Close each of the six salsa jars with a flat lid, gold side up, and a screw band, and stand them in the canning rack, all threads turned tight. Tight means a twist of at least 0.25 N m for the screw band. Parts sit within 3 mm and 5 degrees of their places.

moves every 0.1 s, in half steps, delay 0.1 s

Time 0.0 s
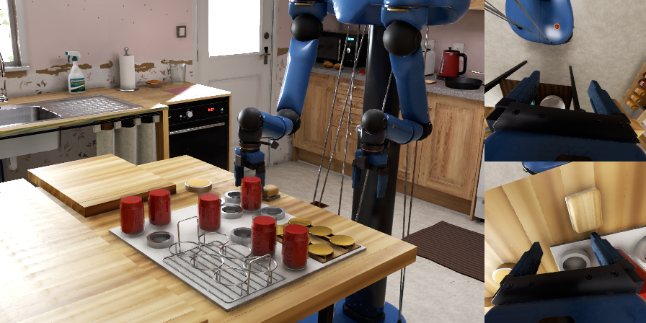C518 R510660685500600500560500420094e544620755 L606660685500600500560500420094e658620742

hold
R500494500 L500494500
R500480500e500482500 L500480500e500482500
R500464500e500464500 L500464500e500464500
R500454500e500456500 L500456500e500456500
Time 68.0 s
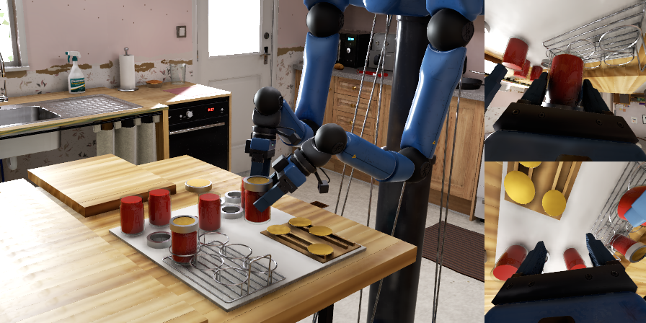C518 R515632616490598481474479406078e554614688 L512625576427568499501500400066e618616619

R500500500 L435492448500506500500
L432518443500506503500
L433536445500506503500
L434544447500506500500
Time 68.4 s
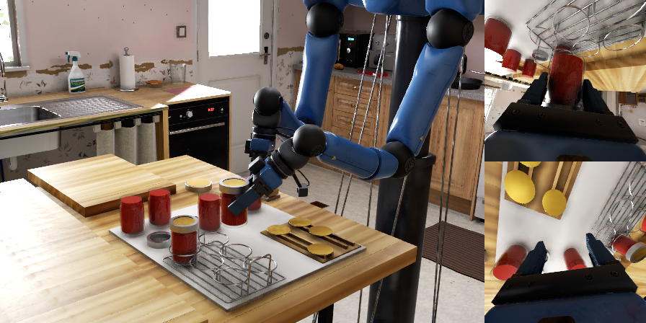C518 R515632615490598481474479406078e554614688 L497626564427568503496500400066e604609608

L440544452498504501500
L452544461498502501500
L467540472
L483530483
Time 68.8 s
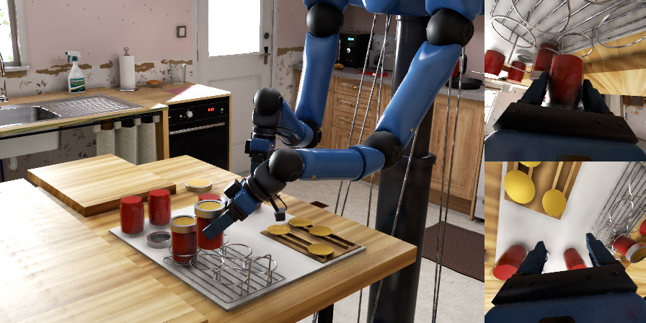C518 R515632615490598481474479406078e554614688 L484636554427568506493500400066e593600599

L495518494
L502508499
L503502500
hold
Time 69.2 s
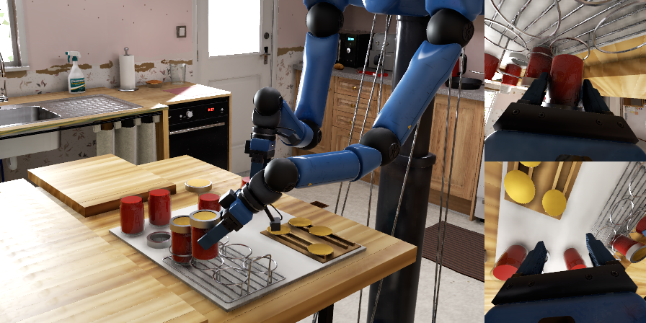C518 R515632615491598481474479406078e554614688 L483641553427568505493500400066e590597597

hold
L501506502
L504516502
L504522502
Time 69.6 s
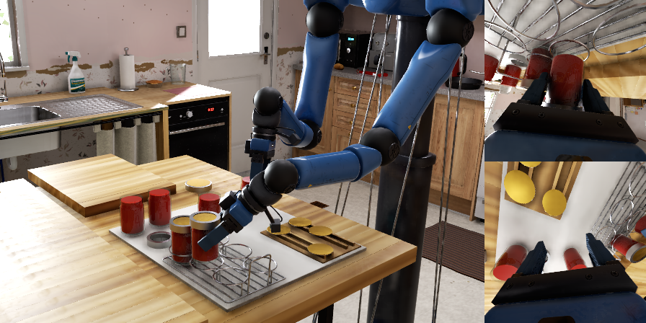C518 R515632615491598481474479406078e554614688 L483643553427568505493500400066e590597597

L503524500
L503524500
L503524500
L501520502
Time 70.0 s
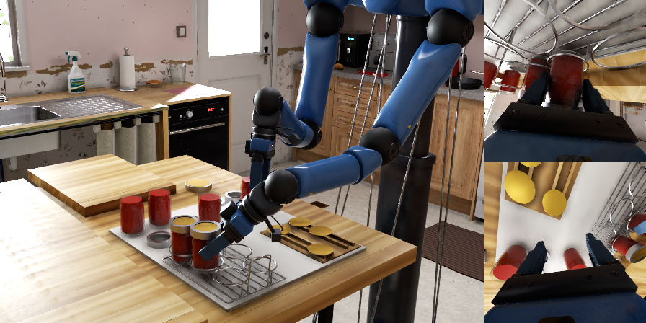C518 R515632615491598481474479406078e554614688 L483648553427568505493500400066e590597597

L501514502
L501506502
L501504502500500500510
L501502502500500500508
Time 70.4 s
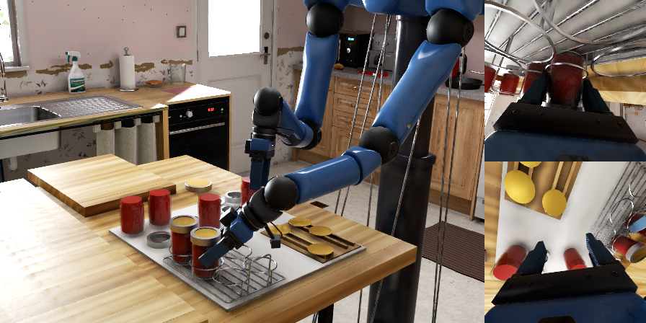C518 R515632615491598481474479406078e554614688 L483651553427568505493500400066e589596596

hold
hold
hold
R506502498 L504496499
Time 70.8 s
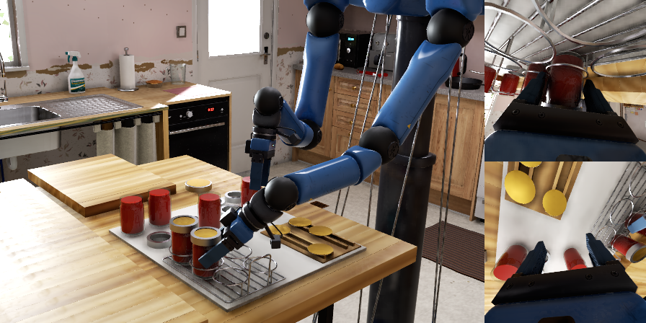C518 R515632616490598481474479406078e554614688 L483652553427568505493500400074e589596596

R515504497500494503500 L512488499
R529508496502472506500 L526470498
R541514495509446509495 L542454497
R550516494513422511500 L555442490500494497500
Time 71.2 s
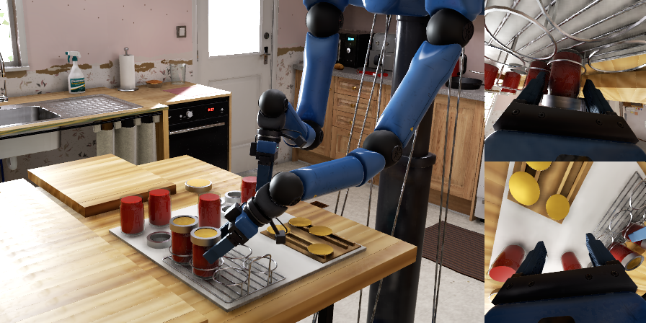C518 R520634615490598481489480403078e556614689 L487647552427568505493500400074e592599598

R553518491515404514500 L560438484501488494503
R553520491515398514500 L557446473500482493500
R551520492515396511500 L549458469500480493500
R551522492513394508500 L538468470501484494500
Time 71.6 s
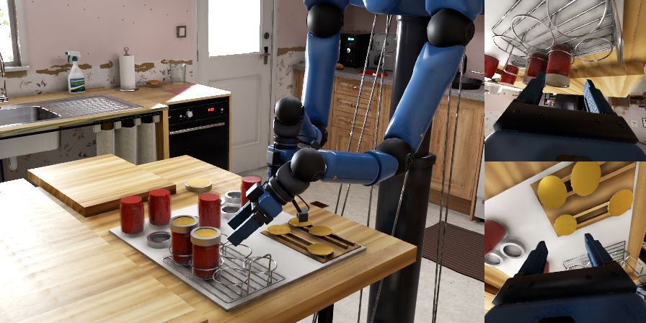C518 R531638613492599486559493419073e559615689 L500635548430571497504500400074e600605601

R553522491512394506500 L526478478501490494500
R554522493512394506500 L515488487
R552522494512394506500 L508494494
R551522492510396503500 L503496498
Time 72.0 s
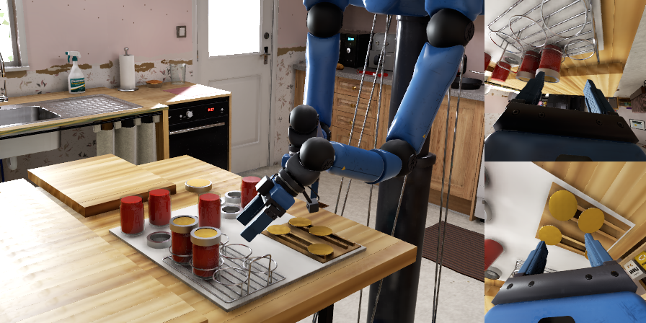C518 R543643611496600492599503487073e562615688 L505631544432573493510500401077e602605600

R550524491510398500500
R549526492508412501500
R547528493507430500500
R535528497504460499500
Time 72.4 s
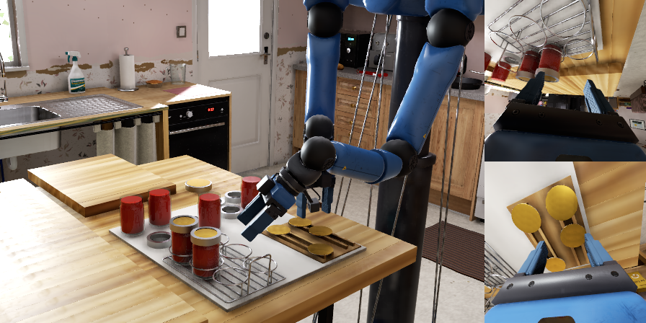C518 R554649609499600497583502556073e564614687 L505630543432573493510500401077e602605600

R519524499503486498500
R507516500
hold
R500500500500500500500
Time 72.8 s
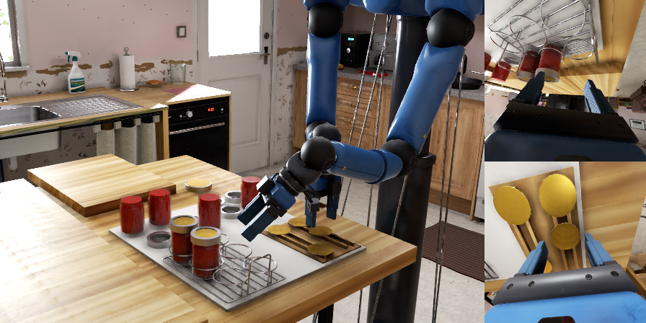C518 R558654609500600500576500565073e565614686 L505630543432573493510500401077e602605600

hold
R501500502
hold
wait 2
R500508500
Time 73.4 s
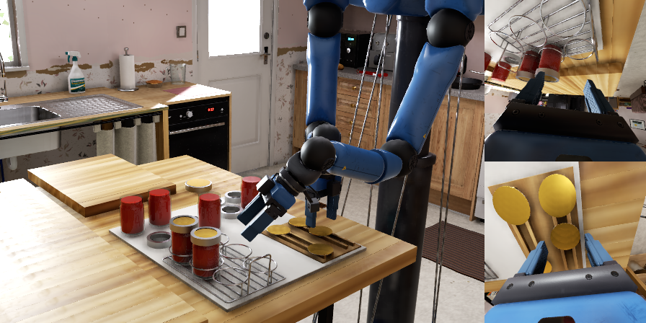C518 R558654609500600500576500565073e565614686 L505630543432573493510500401077e602605600

R501518502
R500524503
R500524500
R500520500
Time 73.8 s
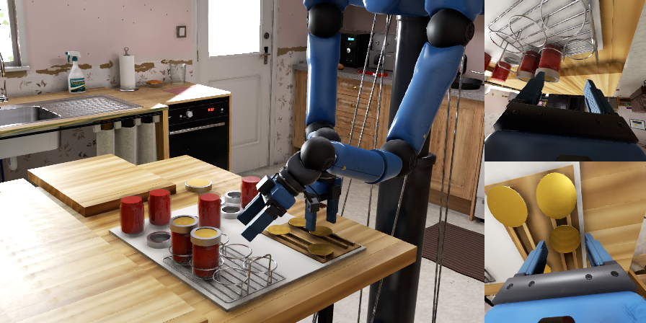C518 R558657609500600500576500565073e565615687 L505630543432573493510500401077e602605600

R500514500
R500510500
R500504500500500500488
hold
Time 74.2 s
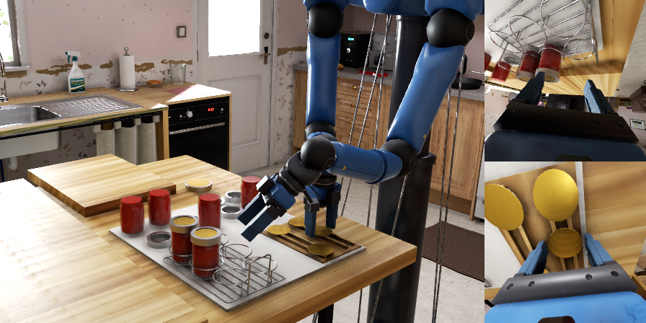C518 R558661609500600500576500565073e565615688 L505630543432573493510500401077e602605600

R500500500
hold
hold
hold
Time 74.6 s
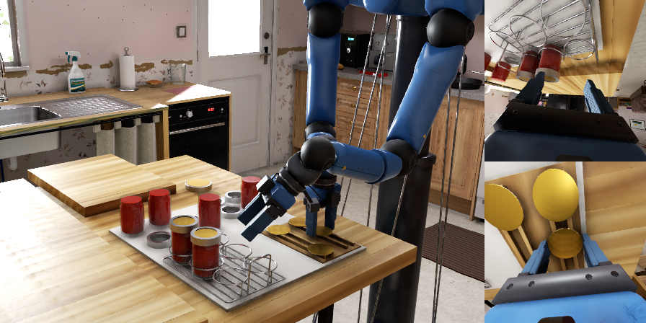C518 R558661609500600500576500565064e565615688 L505630543432573493510500401077e602605600

R501498502
R501494502
R498488501
R487472499497490500500
R473458497494476502500
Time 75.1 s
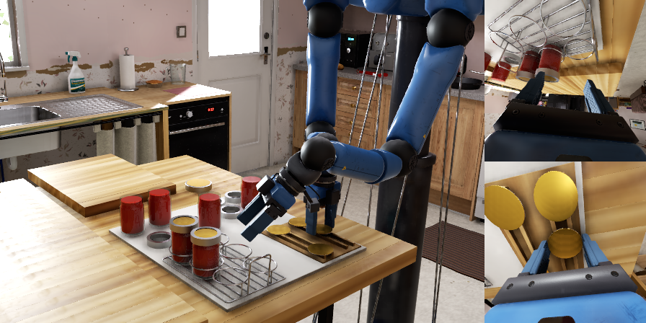C518 R558659609500600500575500566064e565615688 L505630543432573493510500401077e602605600

R453448497491450504500
R436446494488424507500
R426446494487412512500
R425446495487410517500
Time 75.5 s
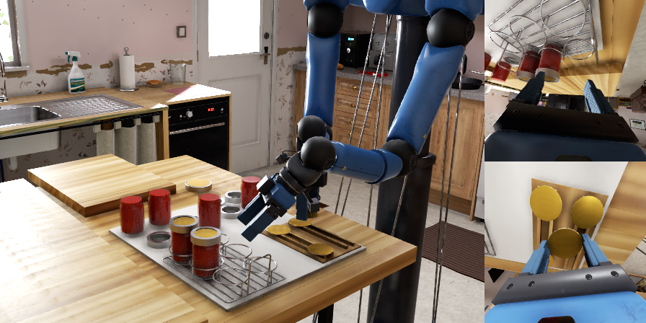C518 R546648608498600491539509592064e563615688 L505630543432573493510500400077e602605600

R423448497491410519500
R426450497494412519500
R432456498497422520500
R437460499500436517500
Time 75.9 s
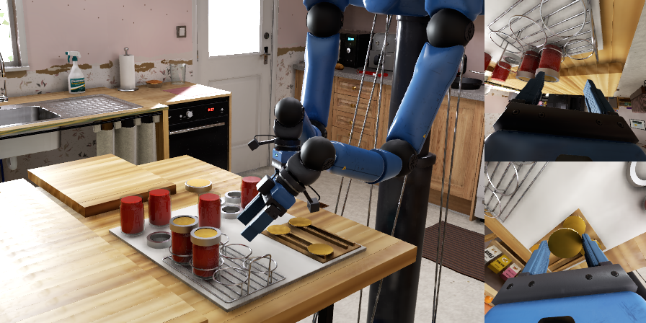C518 R529636607494598482472516595064e558614686 L505630543432573493510500401077e602605600

R449468498501460512500
R462476498500482507500
R477486499
R488494501
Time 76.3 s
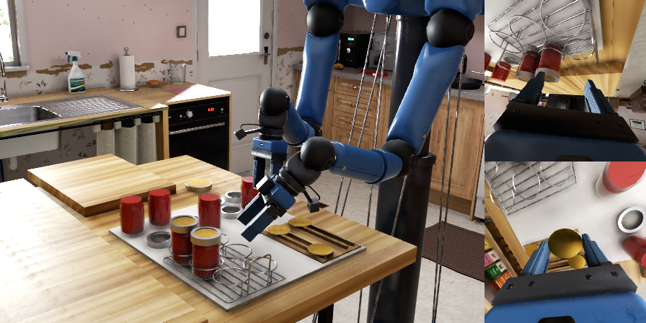C518 R519630607491598480448512584064e553612682 L505630543432573493510500401077e602605600

hold
hold
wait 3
R502500499
hold
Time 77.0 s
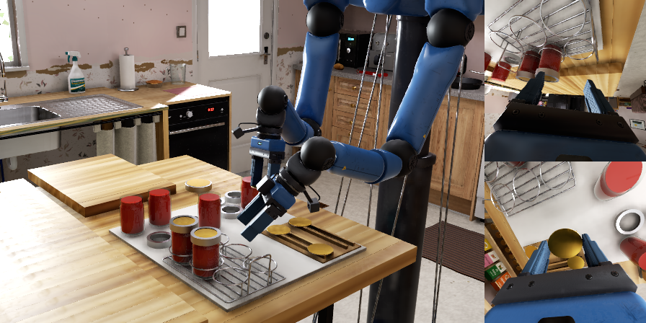C518 R518630607491598480448512584064e553612682 L505630543432573493510500401077e602605600

hold
hold
B497499498
B488495491
B475489482
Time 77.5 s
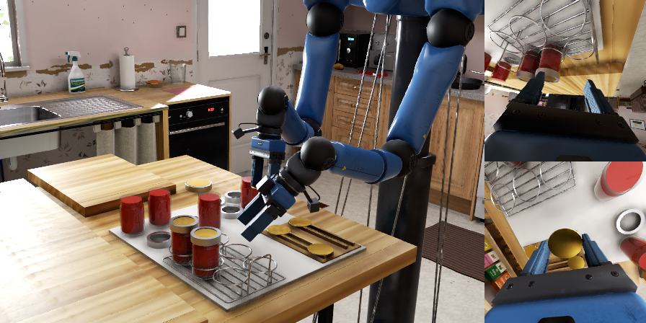C518 R518630608491598481448512585064e554611685 L505631544432573494509500400077e602605602

B464483475
B455480469
B450478465
B450478465
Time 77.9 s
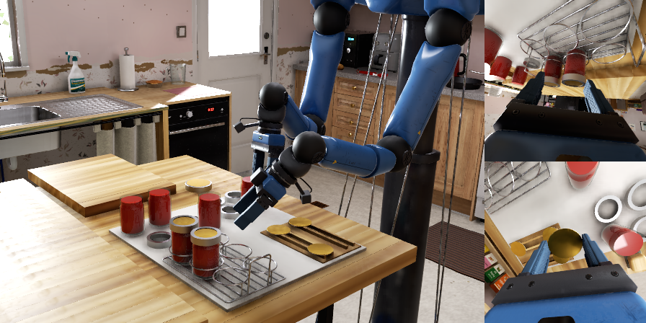C518 R520630633490598482456512589064e563611709 L501631571432573499501500400077e604605622

B454480467
B461484472
B471488479
B484493488
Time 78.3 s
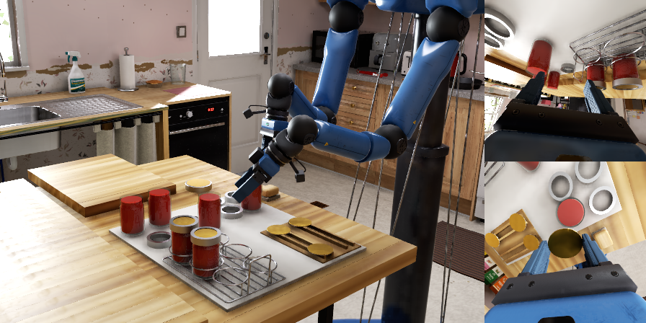C518 R525629660488598482463513592064e572612727 L501630600432573505493499400077e607605638

hold
hold
hold
hold
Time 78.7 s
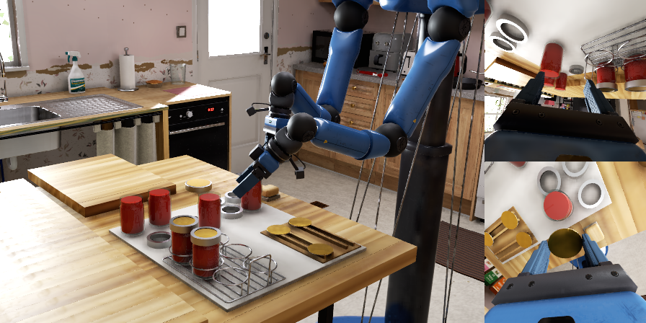C518 R527630665487598482465512593064e575612732 L501630606432573506491500400077e608605642

hold
hold
hold
hold
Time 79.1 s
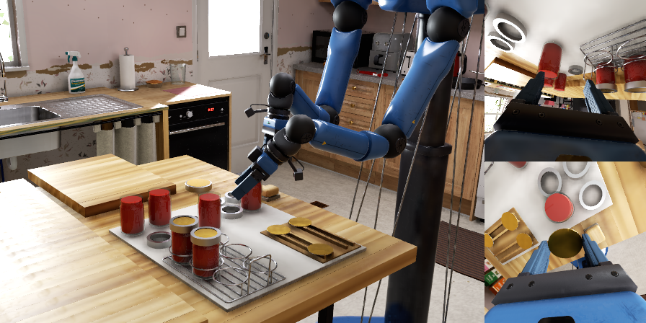C518 R526630665488598482465512593064e575612732 L501630605432573506490500400077e607605642

hold
hold
R498502497
R496502495
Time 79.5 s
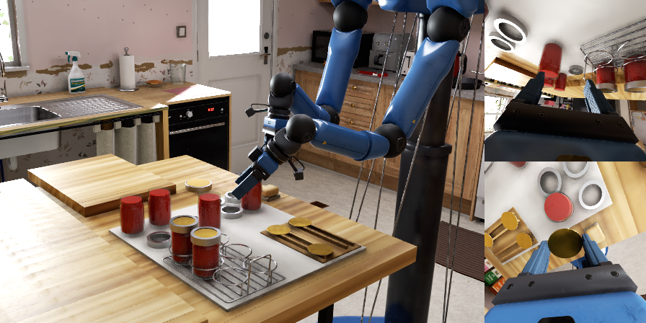C518 R526630665488598482465512593064e575612732 L501631605432573506490500400077e607605642

R492506489502500499500
R487512482505500496500
R486516481510500493500
R488512484511500492500
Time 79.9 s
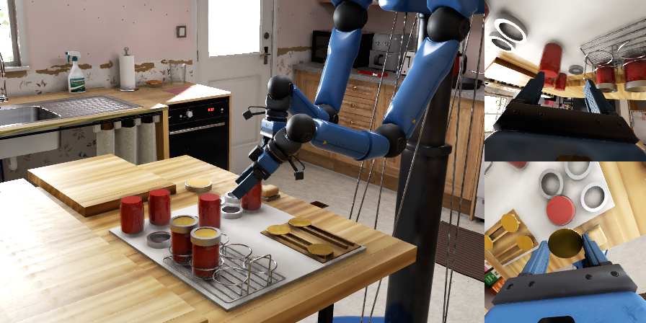C518 R524632662489598484465511593064e573610729 L501630606432573506490500400077e607605642

R493506490508500494500
R498502497
R500500500502500499500
hold
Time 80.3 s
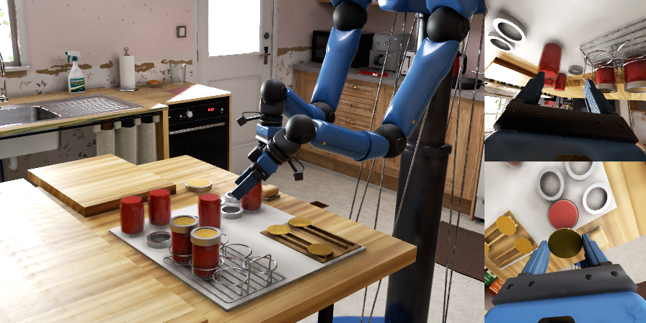C518 R522634660493599490466507594064e570607725 L501631605432573506490500400077e607605642

hold
hold
hold
R492500496502500499500
